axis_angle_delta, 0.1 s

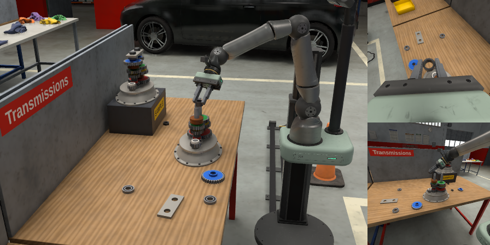R 334 -468 279, 71 -28 -65, -37 -93 0, 31. Camera 1920 -252 863, -91 -16 -39, -17 99 -2

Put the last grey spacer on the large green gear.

position: -5.1 -0.6 0.8; rotation: 0.15 0.04 0.99 0.7; gripper: 0.0
